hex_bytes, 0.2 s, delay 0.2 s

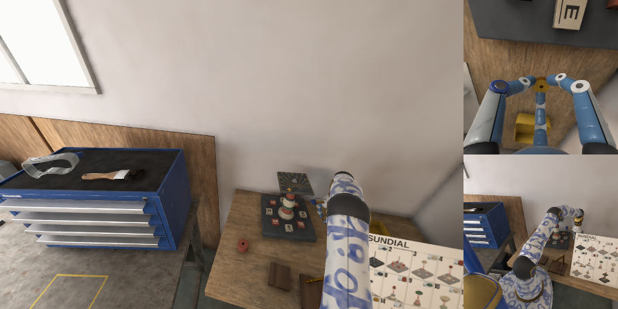R 473 712 526, 0 100 -2, 53 2 85, 22, tips 0 -18 146, 17 10 146, -17 9 146. Base. Camera 771, 0 53 85, 100 0 0

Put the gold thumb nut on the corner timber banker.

80080D80E7FD7F9822F36800800800800800800800800800800800800
